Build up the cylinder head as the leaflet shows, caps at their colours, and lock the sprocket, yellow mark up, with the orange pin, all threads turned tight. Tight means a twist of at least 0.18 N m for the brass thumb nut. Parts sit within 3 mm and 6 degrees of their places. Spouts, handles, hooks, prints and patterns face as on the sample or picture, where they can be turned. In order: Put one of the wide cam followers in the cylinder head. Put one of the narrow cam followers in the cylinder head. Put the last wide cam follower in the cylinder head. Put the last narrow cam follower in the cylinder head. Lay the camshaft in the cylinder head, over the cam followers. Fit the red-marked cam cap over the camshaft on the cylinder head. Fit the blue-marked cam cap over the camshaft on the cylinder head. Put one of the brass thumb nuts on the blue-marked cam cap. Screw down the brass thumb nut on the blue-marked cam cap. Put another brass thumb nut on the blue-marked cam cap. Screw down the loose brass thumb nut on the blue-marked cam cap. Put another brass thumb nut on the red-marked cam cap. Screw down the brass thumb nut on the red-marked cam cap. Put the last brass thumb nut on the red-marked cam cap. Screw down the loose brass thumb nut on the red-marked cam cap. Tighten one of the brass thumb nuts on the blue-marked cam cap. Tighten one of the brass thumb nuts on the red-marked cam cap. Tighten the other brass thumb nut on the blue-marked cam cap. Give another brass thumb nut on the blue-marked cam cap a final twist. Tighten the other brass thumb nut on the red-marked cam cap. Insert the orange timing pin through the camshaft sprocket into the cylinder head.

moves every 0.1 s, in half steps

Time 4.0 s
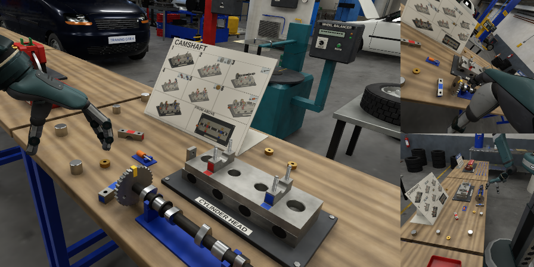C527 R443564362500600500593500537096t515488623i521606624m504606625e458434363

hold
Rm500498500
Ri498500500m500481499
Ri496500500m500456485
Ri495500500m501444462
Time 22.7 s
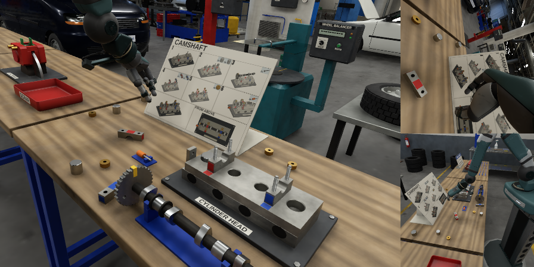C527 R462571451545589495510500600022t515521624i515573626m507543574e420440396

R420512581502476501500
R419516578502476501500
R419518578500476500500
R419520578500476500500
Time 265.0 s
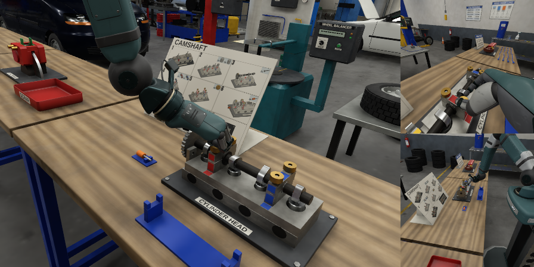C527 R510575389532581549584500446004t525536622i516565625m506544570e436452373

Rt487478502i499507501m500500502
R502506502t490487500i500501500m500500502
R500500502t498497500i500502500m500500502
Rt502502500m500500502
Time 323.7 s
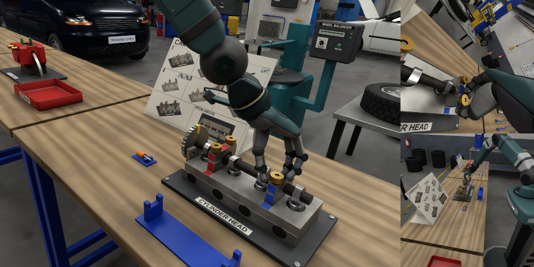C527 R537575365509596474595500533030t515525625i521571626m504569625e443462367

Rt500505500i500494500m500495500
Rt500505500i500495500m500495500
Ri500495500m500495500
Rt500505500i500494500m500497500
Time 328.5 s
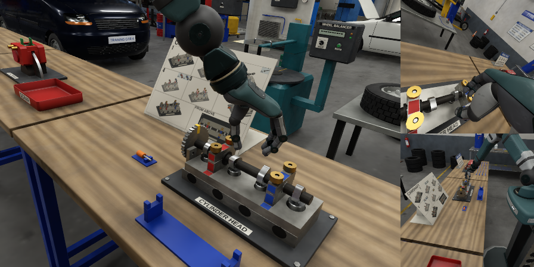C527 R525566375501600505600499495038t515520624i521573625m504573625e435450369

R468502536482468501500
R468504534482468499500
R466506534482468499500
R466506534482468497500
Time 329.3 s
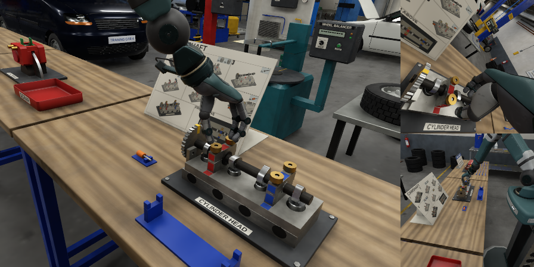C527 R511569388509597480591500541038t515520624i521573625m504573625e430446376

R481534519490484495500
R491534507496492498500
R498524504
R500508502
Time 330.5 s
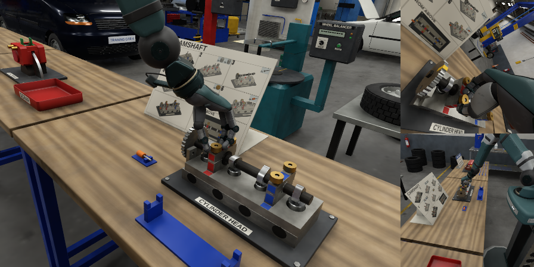C527 R509576391513596477587500549023t515528624i521567625m504565625e433449378

Rt500504500i500495500m500495500
Rt500499500i500495500m500500499
Rt500499500i501494500m500501500
Rt501512497i500493498m500495498
Rt502524492i500486495m500491497
R498504498t504532487i499480492m500488496
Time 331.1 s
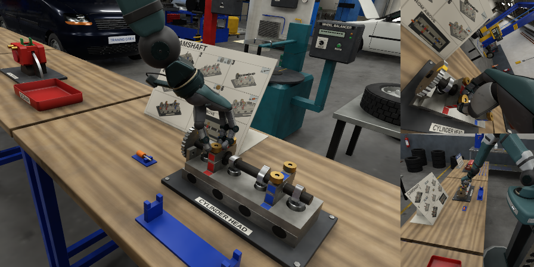C527 R509576391513596477587500549018t515530624i521564626m504563625e433449378

Ri499480492
Rm501489496
R500502498502502502500
R500502496508512505500
R502502496515524509500
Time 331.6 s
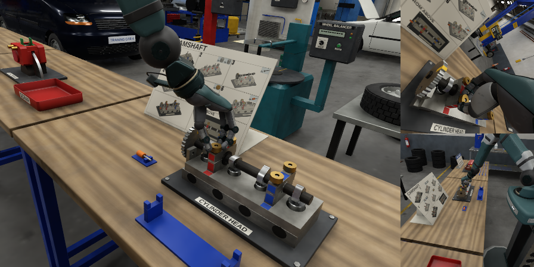C527 R509576391511597478589500545017t514531624i521563625m504563625e433449378

R502502494519530509500
R502500494522532507500
R502500494522532507500
R502500494522532505500
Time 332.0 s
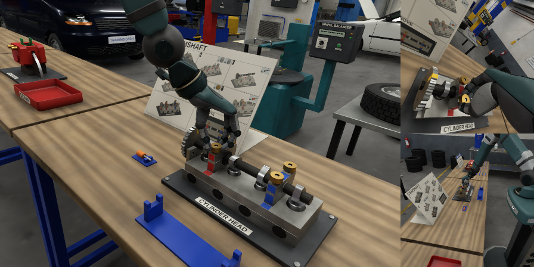C527 R509576391502600492597500525017t512532624i521563625m504564625e433449377

R503500492522532503500
R501500492522532503500
R501500490522532503500t506528488i499483493m500487495
R501500490522532502500
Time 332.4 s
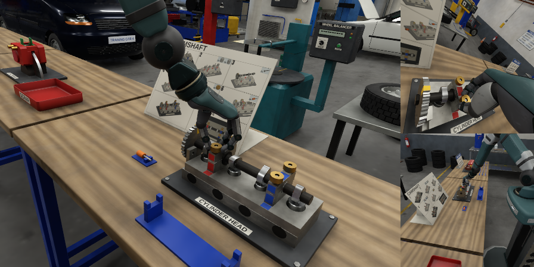C527 R509576391500600508600500503015t514533624i522561625m504564625e433449376

R499500490522532500500
R499502490524532498500
R497502490524532496500
R497502488522530496500t509528488i498486494m501485494
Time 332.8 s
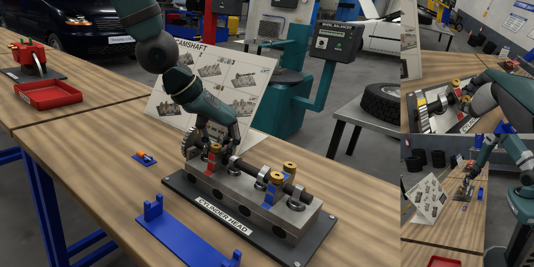C527 R509576391505597524598500481015t512533623i522560624m504566626e434449375

R499502490514518497500
R499500492506508500500
R499500492
hold
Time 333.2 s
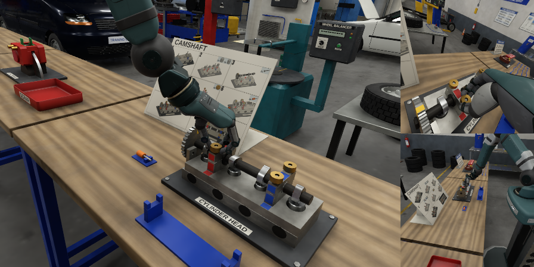C527 R509576391508595529596500473015t512533623i523560624m505566626e434450375

Rt509522492i498489496m500487495
Rt503507498i499496499m500495499
Rt500499500i500501500m500501500
Rt500497500i500503500m500503500
Rt500495500i500505500m500505500
Rt502490500i499508499m500508499
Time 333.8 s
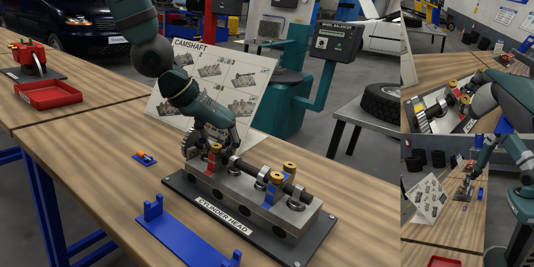C527 R509576390508595529596500473024t511529624i523566625m505570626e434450375

Rt503492501i499509500m500503500
Ri498508500
Ri499503501m500498500
R500494498t501499500m500499499
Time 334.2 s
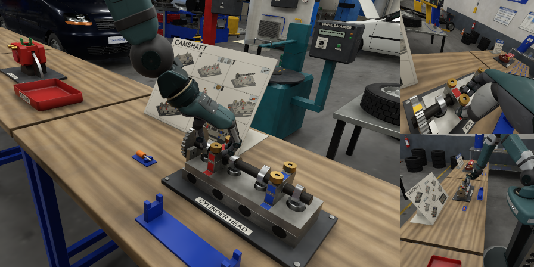C527 R509576390508595529596500472036t514522624i521574625m505572626e434450374

R500482498
R500474498
R500474500
R500482500
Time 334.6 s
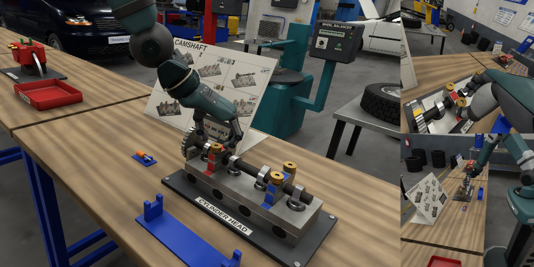C527 R509571389508595529596500472036t515521624i521573626m505572625e431447374

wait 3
Rt500499500i499501500
Rt500492502i498510502m500492496
Rt500481501i496522501m500478480
Rt501474500i496525499m501472459
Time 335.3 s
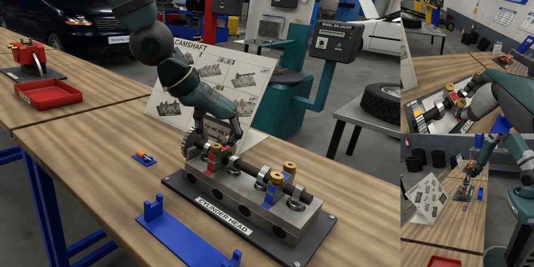C527 R509570389508595529596500472044t514514626i520582628m504563619e431446374

Rt501475498i496523496m502480459
Rt500483497
Rt500491498m500500487
Rm500500494
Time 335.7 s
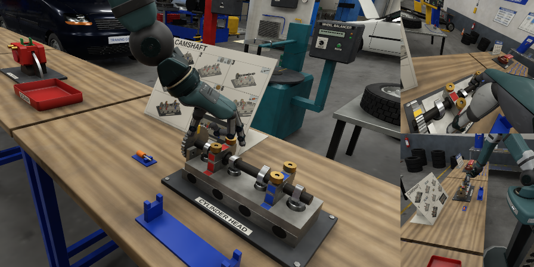C527 R509570389508595529596500472070t515489623i516605624m506543578e431446374

hold
hold
hold
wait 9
R491482513496492500500t500512502i499488502
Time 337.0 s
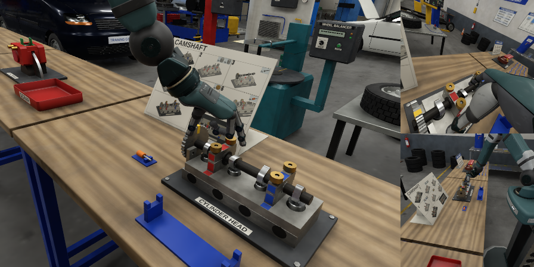C527 R509570389508595529596500472072t515488623i516605624m506543575e431446374

R482468529490482501500t500517502i499482502
R473470540486474503500t500515501i500483501
R469480546484470503500t500510500i500488500
R467488548484468503500t500509500i500489500
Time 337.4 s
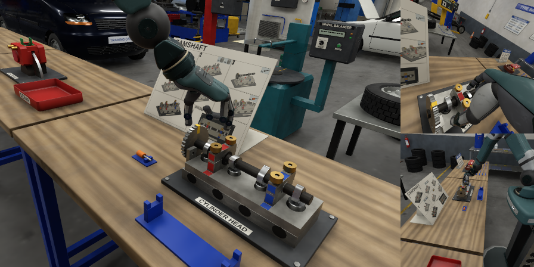C527 R505565395503597522599500486047t515503625i515588625m506543575e425441377

R463494548484468501500t500512500i500488500
R461498547484468499500t500511500i500488500
R459502545486468499500t500509500i500489500
R457506545486470499500t500509500i500495500
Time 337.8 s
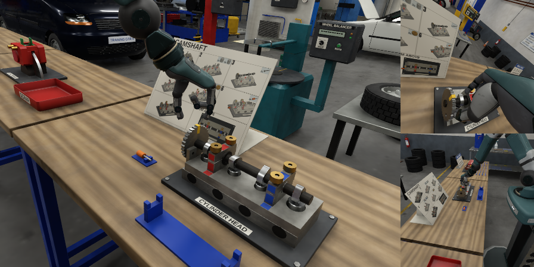C527 R496564405499600509599500513027t515516625i515573625m506543575e421439381

R457508545486468497500t500509500i500495500
R453512543486468497500t500502499i500495499m500500499
R449514541486468497500t501511497i502484496m500500497
R447518539486468495500t500504499i500496499m500501500
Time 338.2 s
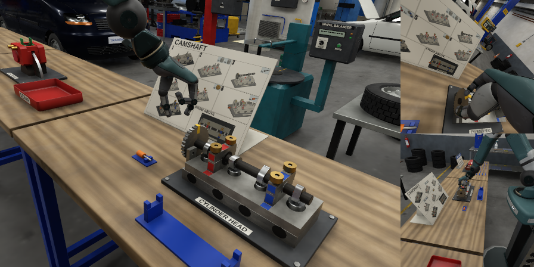C527 R486567413501600499593500536015t515524624i516565625m506543574e419438385

R445522536488468495500t501512498i501492498m500501498
R444526532488468493500t499498501i499505502m500500501
R440532530488468493500i499507502m500500501
R432544525488468493500
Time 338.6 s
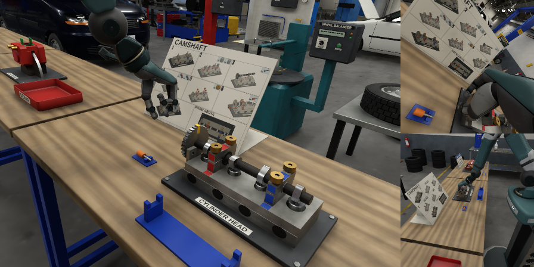C527 R474572420507599490582500557010t515528624i516564625m506543573e418439391

R429554519490470493500
R431564509492474493500
R438568498494480494500
R453560491496488496500
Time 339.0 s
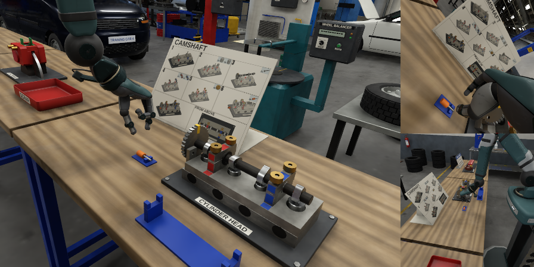C527 R460585421515598485570500572015t515526624i515568626m506544574e423446398

R471544490
R484524493
hold
hold
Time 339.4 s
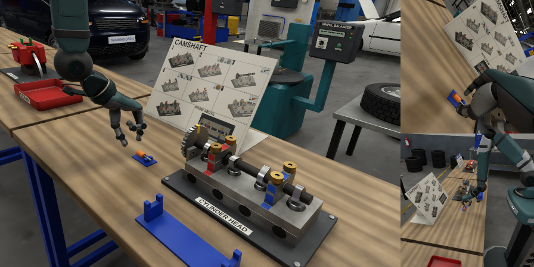C527 R456591419516598485568500573015t515526624i515568626m506544574e426451401

hold
R507516511500498500500
R515532519
R517538521500498500500
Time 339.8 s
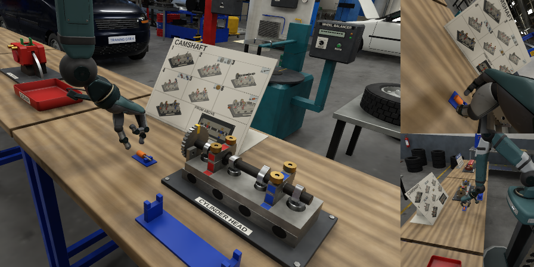C527 R458596422516598485568500574015t515526624i515568626m506544574e428454403

R515536515500498500500
R510534507
R506530500
R502518498
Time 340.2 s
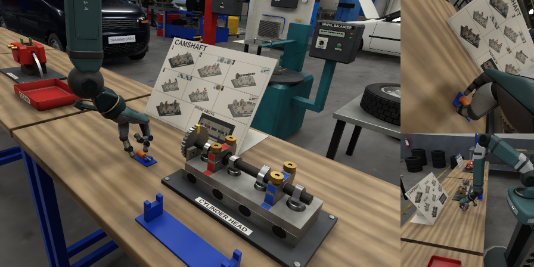C527 R460602423516598485567500574015t515526624i515568626m506544574e432462406

hold
R500500500
Rt500505500i500494500
hold
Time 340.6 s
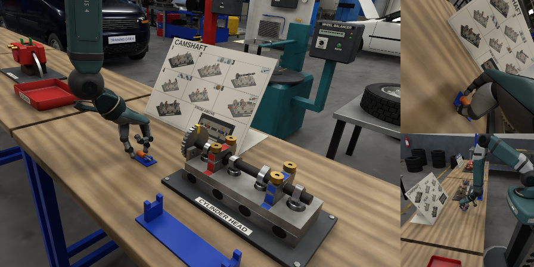C527 R460603423516597485567500574012t515528624i515566626m506544574e433462406

Ri500494499
Rt500504500i500493499
Rt500503500i500498499
Rt500503500i500501500
